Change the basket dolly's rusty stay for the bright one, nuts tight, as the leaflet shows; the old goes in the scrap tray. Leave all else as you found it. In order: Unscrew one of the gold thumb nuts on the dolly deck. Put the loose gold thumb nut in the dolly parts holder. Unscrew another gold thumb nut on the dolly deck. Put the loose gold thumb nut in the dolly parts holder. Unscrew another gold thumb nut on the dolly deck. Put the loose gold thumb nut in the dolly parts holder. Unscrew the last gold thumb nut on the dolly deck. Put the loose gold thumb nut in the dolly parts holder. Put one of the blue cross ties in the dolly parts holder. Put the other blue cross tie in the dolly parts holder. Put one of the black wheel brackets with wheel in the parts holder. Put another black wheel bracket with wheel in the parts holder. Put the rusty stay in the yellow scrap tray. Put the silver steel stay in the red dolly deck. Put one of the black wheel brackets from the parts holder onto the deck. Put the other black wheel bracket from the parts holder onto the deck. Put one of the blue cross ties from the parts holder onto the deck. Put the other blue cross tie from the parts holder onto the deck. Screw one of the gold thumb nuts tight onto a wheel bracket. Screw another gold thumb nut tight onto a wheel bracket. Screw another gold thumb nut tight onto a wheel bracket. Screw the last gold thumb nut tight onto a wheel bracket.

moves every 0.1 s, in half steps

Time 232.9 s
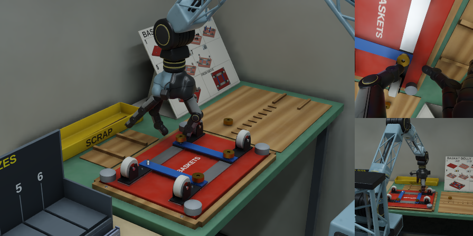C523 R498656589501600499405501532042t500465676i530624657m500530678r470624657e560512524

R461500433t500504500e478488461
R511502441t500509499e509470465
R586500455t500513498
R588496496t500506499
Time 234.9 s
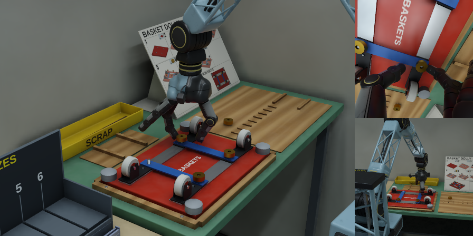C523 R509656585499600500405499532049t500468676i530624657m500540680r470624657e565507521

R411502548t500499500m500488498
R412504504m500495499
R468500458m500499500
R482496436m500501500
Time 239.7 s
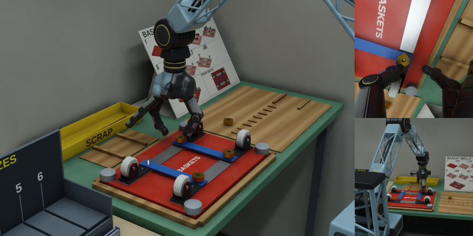C523 R498657589501600499405501532042t500464676i530624657m500530678r470624657e559513524

R465498438t500503499m500501500
R464502447t500506499m500501500
R507502461t500511498
R541500477t500512498
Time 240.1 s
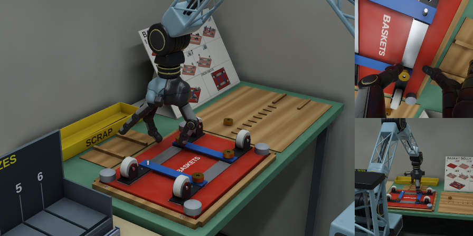C523 R495657578500600500405500532042t500465676i530624657m500531678r470624657e558510518

R535498492t500504499
Rt500500501
Rt500498501
hold
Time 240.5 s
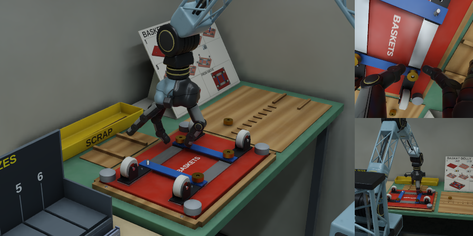C523 R500657577500600500405500532039t500468676i530624657m500531678r470624657e560508518

hold
R507500521500494500500
R516502539500490500500t500502500m500498500
R515504535501492502500t500505500m500495500
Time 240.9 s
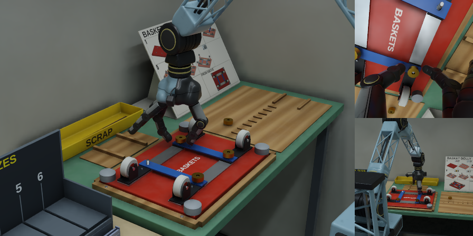C523 R501657581500600500404500529039t500468676i530624657m500531678r470624657e561508520

Rt500505500
Rt500505500m500495500
Rt500505500m500495500
R500502500t500505500m500495500
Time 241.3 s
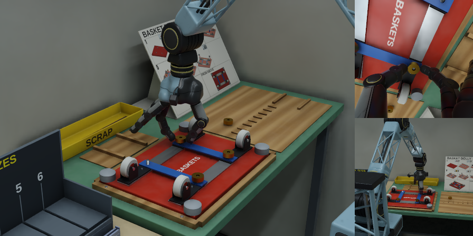C523 R502657582499600500404499528027t500474676i530624657m500524678r470624657e562509521

Rt500505500m500495500
Rt500505498m500492497r500499501
Rt500517493i500495505m500475489r500497503
Rt500528487i500493506m500460478r500494505
R500500500500504500500t500531485i500493506m500456475r500492506
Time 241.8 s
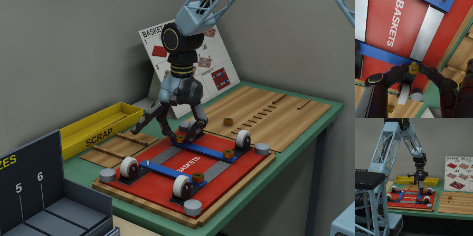C523 R502657582499600500404499528021t500476676i530622659m500521677r470623658e562509521

R500498500500530500500i500492506m500456475r500492506
R500498500500560500500i500492506r500492506
R500498500500576500500i500492506r500492505
R500498500500578500500i500492505r500492505
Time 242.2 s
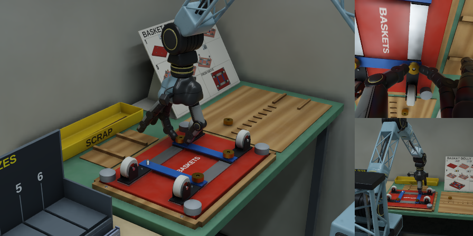C523 R502657582499600500419499559020t500477675i530612668m500521677r470612667e559509518

R500498500500578500500i500493504r500492505
R500498500500578500500i500495503r500493504
R500498500502578499500i500494503r500493504e465506468
R498498501502574499500i500494503r500493504
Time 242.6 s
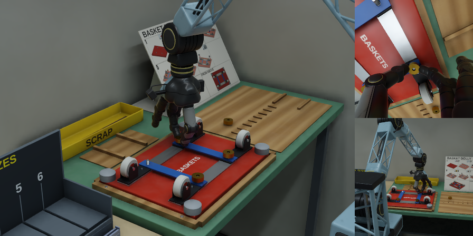C523 R502658582499600500462499593020t500477675i530604672m500521677r470603672e553510513

R498498501500548500500
Ri500495502r500494503
R500498500500504500500
Ri500496502
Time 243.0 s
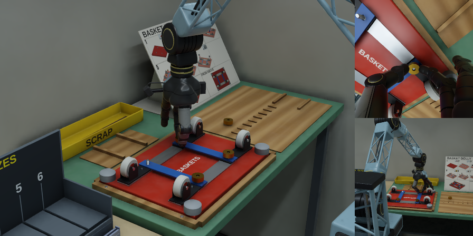C523 R502657582499600501482499598021t500477675i530597675m500521677r470600674e551510510

hold
hold
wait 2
R498496501
hold
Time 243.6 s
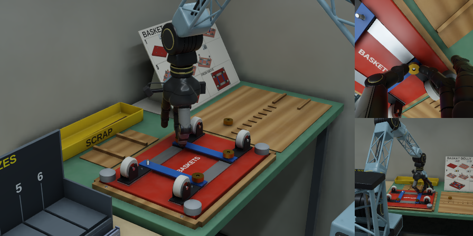C523 R502657582500600501482499598020t500477675i530595676m500521677r470599674e551510510

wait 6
Rt500517493m500474489r500497501
R500494500t500502499m500497499r500499500
Rt500499500m500501500r500501500
Rr500501500
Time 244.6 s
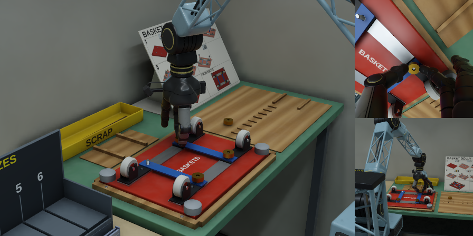C523 R502657582500600501483499598024t500475675i530595676m500523678r470599674e551510510

Rt500500499
R500498500500494500500t500500499m500500499
R500498500499458498500t500496500m500503500
R500498500499420498500t500492500i500515492m500508500r500512493
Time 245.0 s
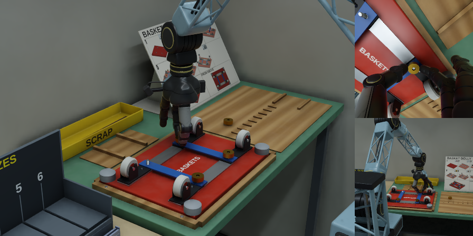C523 R502657582500600501472499596027t500474675i530595676m500524677r470600674e552510511

R503500501498400501500i500520488m500508500r500516490
R502500499498396501500t500496500i500520487m500505500r500516490
R502500499498396501500i500515489r500512491
R500502500500404500500t500501501i500512491m500499501r500511492
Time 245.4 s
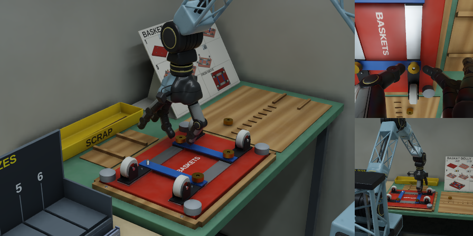C523 R502656582500600500415499552040t500467675i530617663m500531677r470617663e559509518

R501502502500440500500t500504501i500508494m500496501
R500502500500476500500
Rt500505500m500495500
Rt500506500m500494500
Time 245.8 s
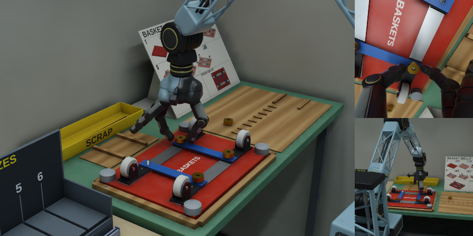C523 R502657582499600500404499527033t500471676i530624657m500527678r470625657e562509521

Rt500506500m500494500
Rt500506500m500494500
Rt500502499m500498499
Rt500513495i500499501m500481492r500497503
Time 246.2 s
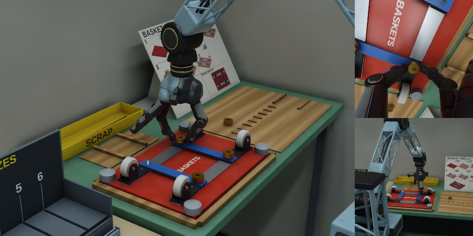C523 R502657582499600500404499527026t500474676i530624658m500523679r470625657e562509521

Rt500524489i500495504m500464482r500493506
R500500500500506500500t500532485i500491507m500454474r500493506
R500498500500528500500i500492506r500492506
R500498500500554500500i500492506r500492506
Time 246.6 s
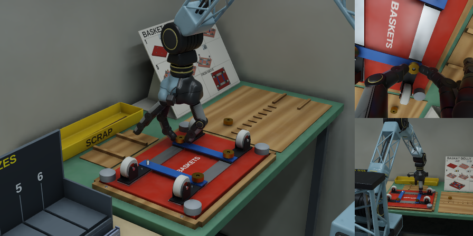C523 R502657582499600500408499540021t500477675i530615664m500521677r470616664e561509520

R500498500500568500500i500492505r500492506
R500498500500572500500i500492505r500492505
R500498500500572500500i500492505r500492505
R500498500500568500500i500492505r500493504
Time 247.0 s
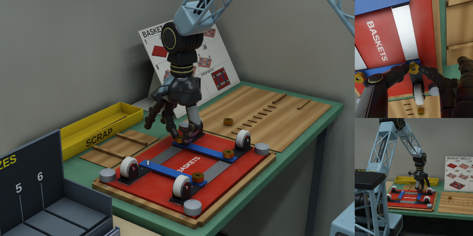C523 R502657582499600500438500579021t500477675i530606671m500521677r470606671e557509516

R500500500500544500500i500492505r500492504
R500500500i500493504
R500500500502506499500r500494503
Rr500494503
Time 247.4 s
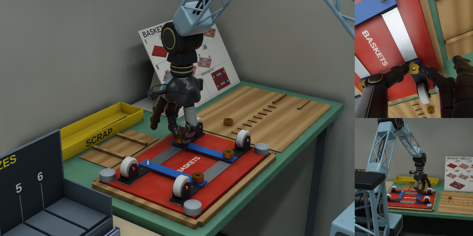C523 R502657582500600501449499586021t500477675i530598675m500521677r470598675e555509514

hold
hold
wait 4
Rt500516494m500476490
Rt500499500m500499500
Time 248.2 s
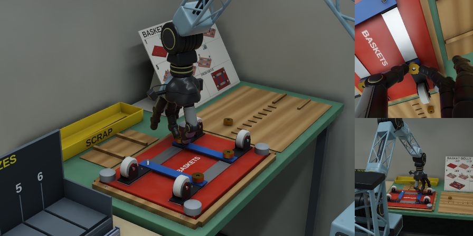C523 R502657582500600501448499586022t500476675i530598676m500522677r470595676e555509514

R500498500m500500501
Rm500500499
Rt500500499m500500499
R501494502m500500499
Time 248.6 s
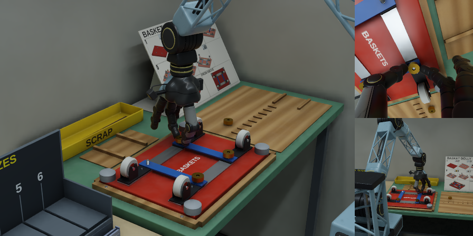C523 R502657582500600501450499586027t500474675i530598676m500524678r470595676e555509514

R503470503500506500500t500496500i500502499m500504500r500502499
R508442512500512500500t500492500i500514492m500507500r500516492
R529426534500530500500i500516490r500520488
R552432562500548500500t500496500i500515490r500520487e521482493
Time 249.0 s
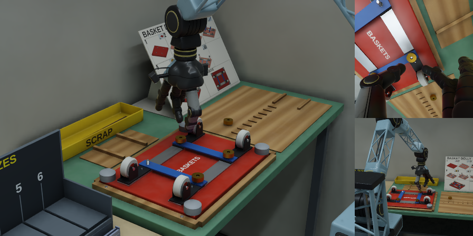C523 R506645587500600501463499593039t500467675i530611668m500530678r470611668e558505511

R571458585500560500500i500513490r500511491
R578482600502562499500i500511491r500510492
R584498604502560499500i500508493r500509492
R584500606502560499500r500508493
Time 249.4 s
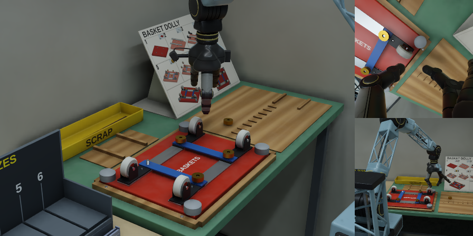C523 R522642608500600502506498600041t500467675i530623658m500531678r470621661e560507516

R585506602502560499500i500502498r500505496
R580518599502560499500r500504496
R568546584504558499500r500502498
R552570564504554499500i500501500
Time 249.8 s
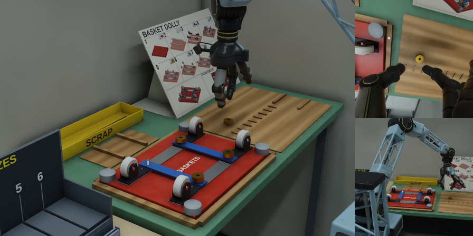C523 R537648627502600502547497588041t500467675i530624657m500531678r470625657e559515528

R527578535504534499500
R512566515
R501536502503500501500
R499514498
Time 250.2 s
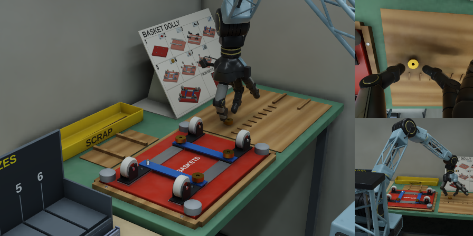C523 R539659630502600503556497583041t500467675i530625657m500531678r470625657e557524534

hold
hold
R498508501
R498518501
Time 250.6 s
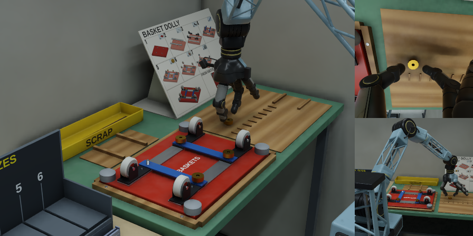C523 R539660630502600503556496583041t500467675i530625657m500531678r470625657e557524535

R500526500
R500526500t500501500m500499500
R502520499t500504500m500496500
R500512500
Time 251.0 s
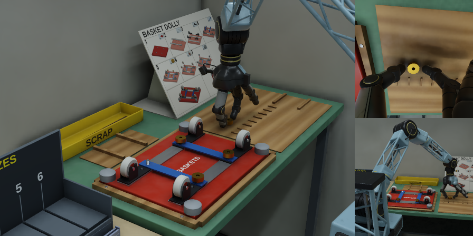C523 R539665630502600503556496583037t500469675i530625657m500529678r470625657e556526536

R500504500t500504500m500496500
Rt500504500m500496500
Rt500504500m500496500
Rt500504500m500496500
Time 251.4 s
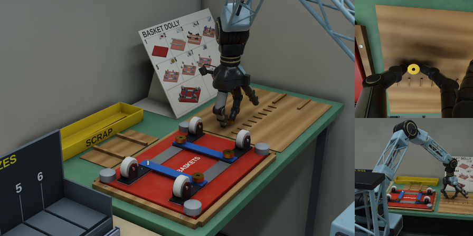C523 R539665630502600503556496583029t500472675i530625657m500525678r470625657e556526536

Rt500504500m500496500
Rt500499500m500496500
Rt500501500m500497499r500499501
Rt500506498i500497503m500491497r500494505
R500496500t500511496i500492506m500485494r500493506
R500488500t500512496i500491508m500485494r500493506
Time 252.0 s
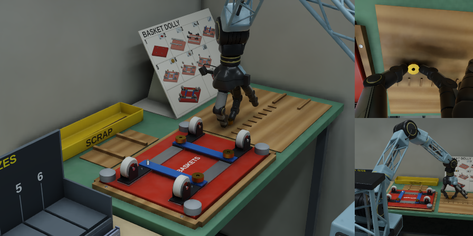C523 R539665630502600503556496583024t500474675i530623658m500522677r470622660e556526536

R500476500i500492506m500484495r500492506
R500470500i500492506r500492506
R500478500i500492506r500492506
Ri500492505m500484494r500492505
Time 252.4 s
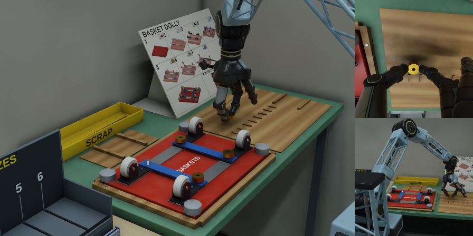C523 R539660630502600503556496583023t500475675i530612667m500521678r470612667e557524535

Ri500493505r500492505
hold
R500494500i500496502r500494503
R499470496i500502499
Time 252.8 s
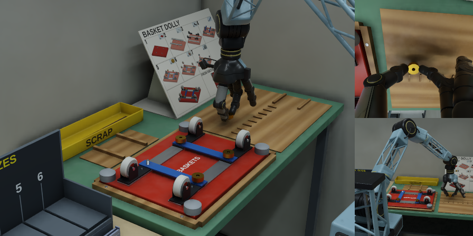C523 R539660630502600503556496583023t500475675i530605672m500521678r470604672e557524535

R495440491500496500500i500503498r500496502
R479418469500480500500i500499500r500495502
R460418446500464500500i500499500e509444442
R440442420499456498500i500498501r500496502
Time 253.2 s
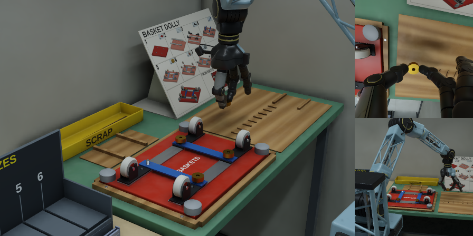C523 R536647626501600504548496588022t500475675i530604672m500521678r470598675e559515527

R428468405499454498500i500496502
R421490396497454499500
R421496396498454501500
R420500395498454501500i500497501r500499500
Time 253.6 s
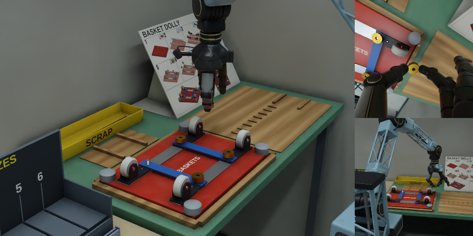C523 R520641604500600504513496599022t500475675i530601674m500521678r470595676e559506514

R420500395498454501500
R422500394499456498500i500497501
R421500396500456500500i500496502
R420500395498456501500
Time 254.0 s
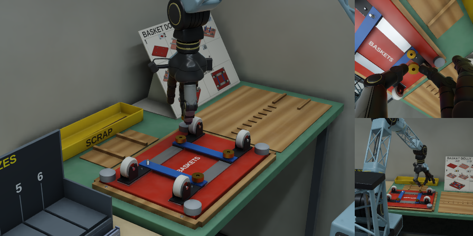C523 R504641582499600504481496598022t500475675i530597675m500521678r470594676e557502504

R422500398498454501500
R423500396498454501500
R423506398500454500500
R436526415500456500500
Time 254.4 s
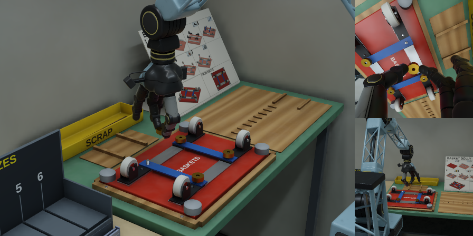C523 R488642560498600504450496586022t500475675i530595677m500521678r470594676e555500496

R452548436498460501500
R473556467498476501500
R491546486
R499526496
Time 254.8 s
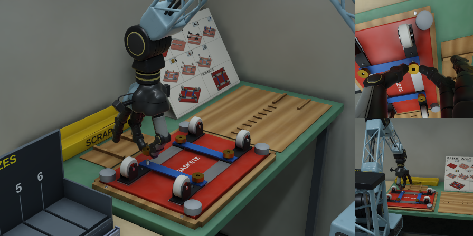C523 R481652551498600503435496576022t500475675i530594677m500521678r470594676e550504496

R502508499500500500500
R501498502
hold
hold
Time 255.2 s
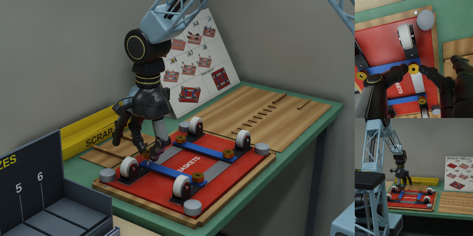C523 R481653551498600503434496575022t500475675i530594677m500521678r470594676e550505497

R501502502
hold
R500508500
R500512500
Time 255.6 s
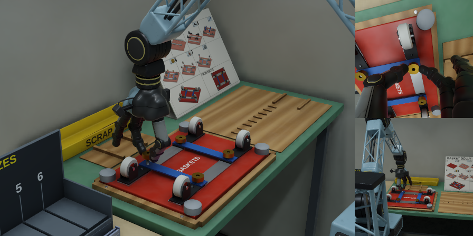C523 R481654551498600503435496575022t500475675i530594677m500521678r470594676e549505497

R500516500
R500514500
hold
hold
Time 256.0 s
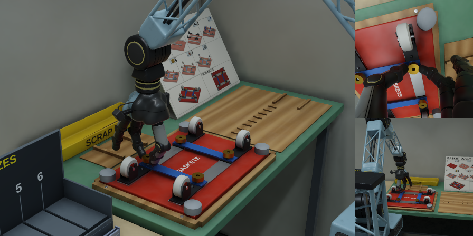C523 R481656551498600503435496575022t500475675i530594677m500521677r470594676e548506498

hold
R501502502t500508498m500488496
Rt500503500m500496499
Rt500499500m500501500
hold
R503500501m500501500
R497498499498500501500t500499500m500501500
R482498485497500499500t500497500m500503500
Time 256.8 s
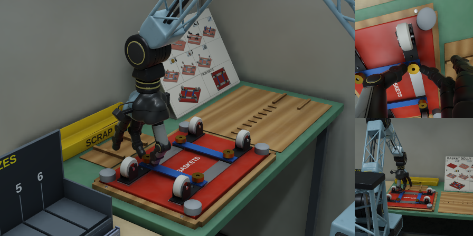C523 R480656551498600502435497576027t500473675i530594677m500523678r470594676e548506498

R470500468494500496500t500493500i500510495m500507500r500510495
R493502450t500492500i500517491m500507500r500519489e490498472
R527500450t500496500i500521487r500520488e510480469
R541498490t500499500i500518487r500518488e518482491
